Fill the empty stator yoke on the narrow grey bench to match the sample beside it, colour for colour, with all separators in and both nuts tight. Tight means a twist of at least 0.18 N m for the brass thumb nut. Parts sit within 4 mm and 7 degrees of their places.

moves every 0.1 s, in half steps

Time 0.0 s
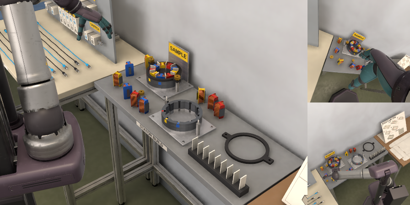C536 R441670600500600500597500525096t515488623i521606624m504606625r487607622l472604602e408592505

R501498498
B502501505
B506504518
R501500498 B512509534
B517513549
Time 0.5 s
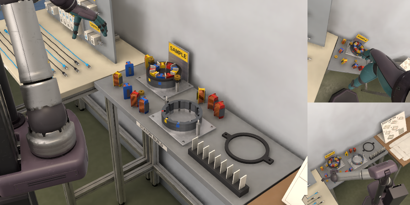C536 R434669605500600500595500532096t515488623i521606624m504606625r487607622l472604602e408592508

B520516560
B522518566
B522518566
B521517562
B517514552
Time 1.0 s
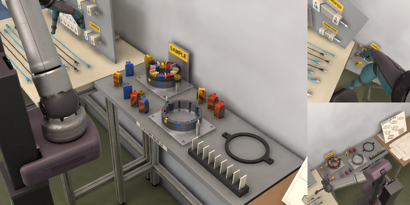C536 R409670621500600500584500554096t515488623i521606624m504606625r487607622l472604602e406592519

B513510539
B507505522
hold
hold
hold
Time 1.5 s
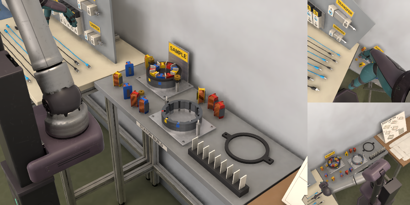C536 R402669623500600500581500558096t515488623i521606624m504606625r487607622l472604602e405592522

hold
hold
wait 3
Ri501500500r500494501l500499500
Ri502500500m501500500r500467498l502482507
Rm502500500r502438474l505451500
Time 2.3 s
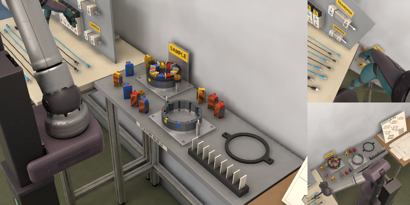C536 R402670623500600500581500558096t515488623i522605624m504606625r487603622l472603603e405592522

Ri502500500m502500500r502445453l507438474
Rr503470452l505457455
Rl503484459
Rl500499480
hold
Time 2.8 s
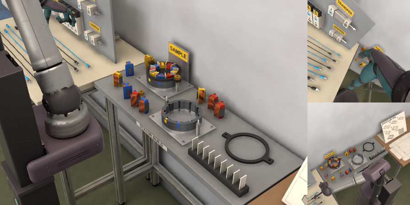C536 R402670623500600500581500558096t515488623i524605624m506606625r490540571l478538564e405592522

R505502497500504500500t500510501i500486501m500489500r500500496l500501498
R517508496500510500500t500512501i500485501m500488500
R538520497500524500500t500513501i500487500m500488500
R566536495500542500500t500512500i500489500m500488500
R593552492500560500500t500513500i500488500m500488500l501500500
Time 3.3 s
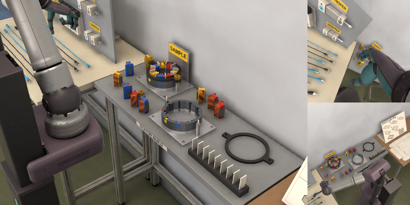C536 R408673622500600500588500548072t515503624i524588625m506591625r490540566l478539560e404593524

R613562491500574500500t500512500i500495500m500488500
R624568491500582500500t500504500i500496500m500495500
R630570490500584500500t500503500i500498500m500496500
R630572490500584500500
R627572490500582500500t500511499i499494499m500494499r500501498l500500498
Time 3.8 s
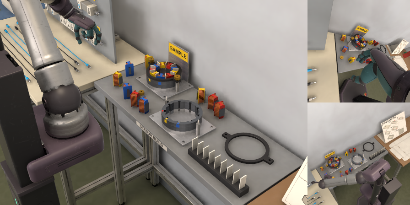C536 R433687621499600500600501491051t515513624i524579626m506580625r490540566l479539560e402601539

R620572489500578500500t500503500i500498500m500498500r500501500l500500499
R606574490500570500500t500499500i500501500m501500500l500499500
R585572493500556500500t500496500m500502500r500500501l500500501
R556562494501536499500
R529546494501520499500
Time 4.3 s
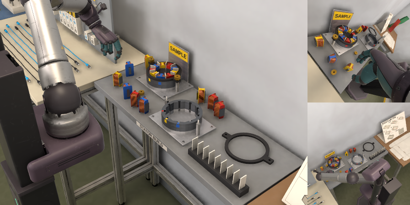C536 R455703620500600500584500446048t515515624i524579625m506579625r490540566l478539560e407613555

hold
R503508497500502500500
hold
hold
hold
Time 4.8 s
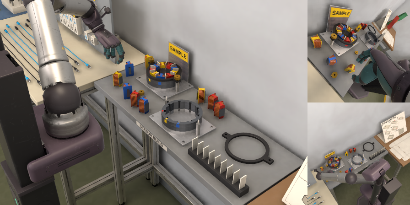C536 R456706620500600500582500443049t515515624i524579625m506579625r490540566l478539560e407615557

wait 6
R500498494
R498498493
hold
hold
R500498497
hold
hold
R508502488500498500500
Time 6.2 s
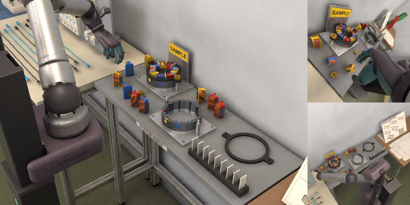C536 R456706619500600500582500443049t515515624i524579625m506579625r490540566l478539560e407615557

R515510481
R520530475500496500500
R521548473
R515554481
R508544488
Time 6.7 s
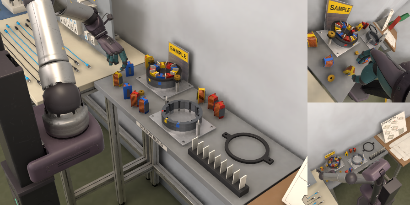C536 R459712615500600500583500445049t515515624i524579625m506579625r490540566l478539560e408615558

R501526496
hold
hold
hold
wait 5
R498510496
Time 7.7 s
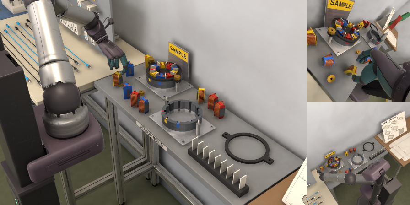C536 R460717615500600500583500445049t515515624i524579625m506579625r490540566l478539560e407617559

R498520496
R498530496
R500528497
R501520496
hold
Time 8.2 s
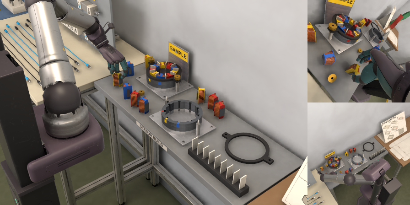C536 R460722615500600500583500445049t515515624i524579625m506579625r490540566l478539560e407619561

R500502497
hold
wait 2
Rt500505500i500495500m500496500
hold
Rt500505500i500495500m500496500
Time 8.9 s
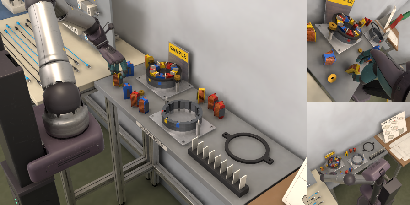C536 R460722615500600500583500445041t515519624i524574625m506575625r490540566l478539560e407619561

Rt500504500i500495500m500496500
Rt500503500i500495500m500496500
Rt500503500i500495500m500496500
Rt500503500i500495500m500496500
Rt500503500i500495500m500496500
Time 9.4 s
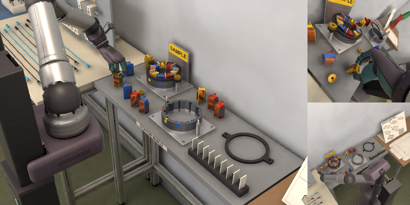C536 R460722615500600500583500445030t515523624i524567625m506569625r490540566l478539560e407619561

Rt500504500i500495500m500496500
Rt500504500i500495500m500496500
Rt500504500i500499500m500496500
Rt500499500m500496500
Rm500496500
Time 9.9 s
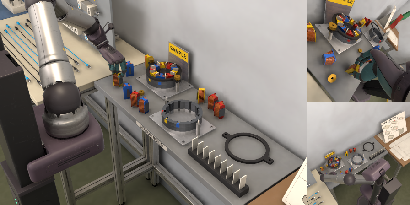C536 R460722615500600500583500445024t515526624i524565626m506564625r490540566l478539560e407619561

Rt500505499i500496499m500499499
Rt501514497i499493498m500497498r500500498l501500498
Rt501521494i499490497m500494497r500500497
R500488497t502521494i498489497m500492497l501500497
R500468497m500491497r500500497
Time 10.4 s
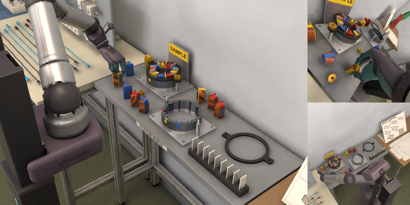C536 R459722615500600500583500445021t515528624i524563625m506564625r490540564l479539557e407619561

R500436497r500500497l501500498
R500404497t502519494r500500497l501500498
R507386490500502500500r500500497l500500498
R522382479500508500500
R549406455500518500500r500501497l500500498
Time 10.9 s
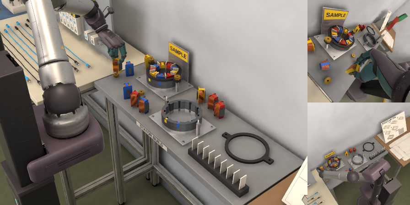C536 R461704614500600500583500444020t515528624i524563626m507564625r490540560l479539554e409610553

R580444429500530500500
R603476407500538500500
R615492396500544500500r500501498l500501499
R617496393500546500500
R619498392500546500500
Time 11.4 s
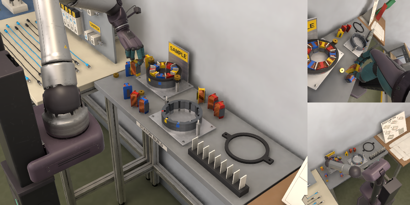C536 R484697593500600500562500421020t515528624i524563626m507564625r490541557l478540552e417605550

R619498392500546500500t503519494r500501499l500501499
R618498393499546499500
R618496393499544499500
R618496393499544499500
R616498395500544500500
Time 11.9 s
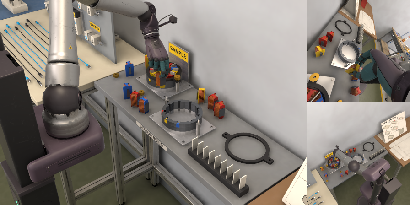C536 R509697571500600500532500405020t516528624i524563626m507563625r490542556l478541551e430605552

R615500396500544500500
R594512413501536499500
R563526441501524499500
R530532470501512499500
R511520488
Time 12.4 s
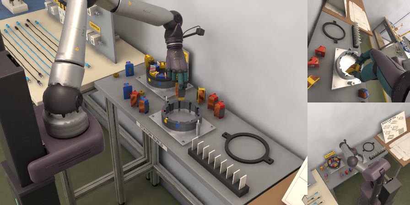C536 R525702557500600500512500401020t516528624i524563626m507563625r490542556l478541551e444610555

R503508494
hold
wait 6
R494504497499500501500
R490514496
R490526496
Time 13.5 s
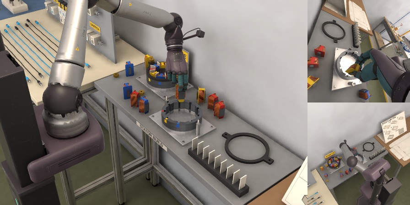C536 R525703557500600500512500401020t516528624i524563626m507563625r490542556l478541551e445611556

R493534496499500499500
R497536497
R500534497
R500530497
R500524497
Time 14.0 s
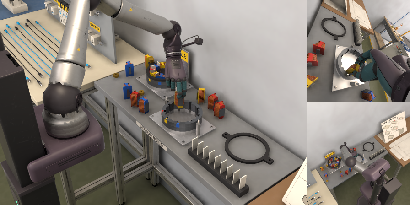C536 R524710557500600499512499401020t516528624i524563626m507563625r490542556l478541551e446615559

R499516499
hold
hold
Rt501518495r499501500
hold
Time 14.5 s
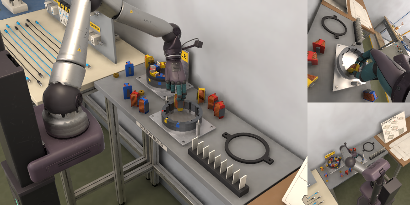C536 R524713557500600499512499401021t516528624i524563626m507563625r490543556l478541551e446616560

hold
R500510497
R500522497
R498534496
R498534496
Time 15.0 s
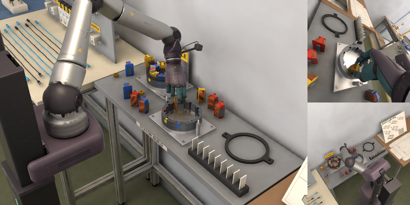C536 R524717557500600499512499401021t516528624i524563626m507563625r490543556l478541551e447618561

R498524496
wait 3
R500500497t501514496i499492497m499494497
Rt500505499i500497499m500498499
Rt500499500i500501500m500501500
Rt500497500i500503500m500503500
Rt500495500i500505500m500505500
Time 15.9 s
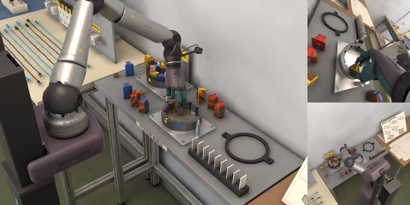C536 R524720557500600499512499401023t516526624i524564626m506564625r490543556l478541551e448619562

Rt499486500i499516500m500515500r500498503l500500503
Rt499485500i500513500r501497504l500499503
Rt499486499m500509500r500498507l501498506
Rt500496499m500502500
Rt500503500r500500504l500500503
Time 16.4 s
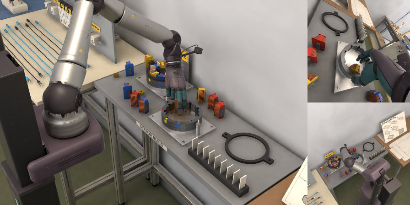C536 R524720557500600499512499401054t515510624i524579626m506579625r490540563l478539557e448619562

R500496497l500500502
R500482497t500504501r500500502
R497464497500498500500
R483440501501490501500l501500501
R461426505501480501500r500500501
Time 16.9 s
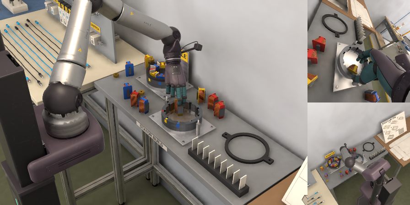C536 R523715557500600499513499401049t515515625i524579626m506579625r490540565l478539559e446616560

R426438514501460501500
R391464520500442500500
R370488525500428500500
R367500526500426500500
R384520522500436500500
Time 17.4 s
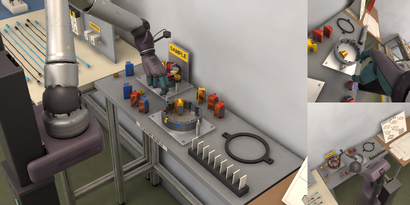C536 R502707562500600500552500415049t515515625i524579626m506579625r490540566l479539559e425602547

R406540518500448500500
R440550510500468500500
R469548504
R491532498
hold
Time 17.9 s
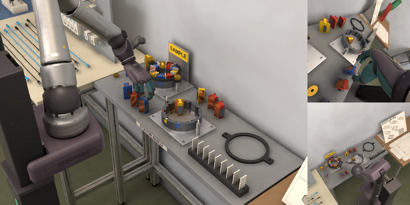C536 R489716564500600500571499429049t515515625i524579626m506579625r490540566l479539559e417601545

R500504497
hold
hold
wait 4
R501510499
R501520499501498501500
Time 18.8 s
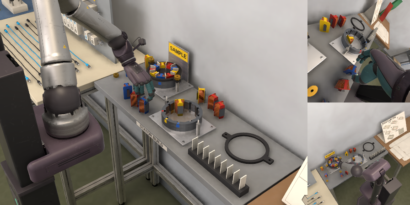C536 R489717564500600500571500429049t515515625i524579626m506579625r490540566l479539559e418602546

R503528500
R503528500
R501520499
hold
hold
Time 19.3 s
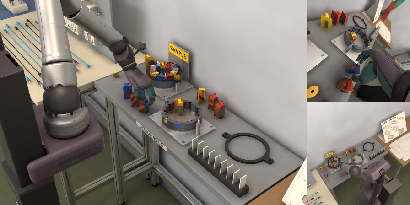C536 R489722565500600500571500430049t515515625i524579626m506579625r490540566l479539559e418605550

R500500497
hold
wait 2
Rt500505500i500495500m500495500
hold
Rt500505500i500494500m500495500
